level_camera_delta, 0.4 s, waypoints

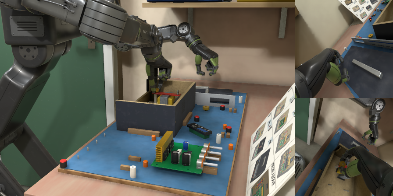R 25 300 1113, 0 100 1, 40 -1 92, 16, tips 14 33 124, 25 64 125, 6 65 125, -10 43 56, -22 42 51. L 245 304 1307, 11 98 -13, -67 17 72, 11, tips 18 -28 106, 18 -66 108, 6 -43 74, -10 -40 66, -22 -39 60. Base. Camera 390, 0 29 96, 100 1 0

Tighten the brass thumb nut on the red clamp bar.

R504500498500452500507t500497500i500504500m500502500r500500500l500500500 L500500500500500500501t500500500i500501500m500500500r500500500l500500500 B500499500
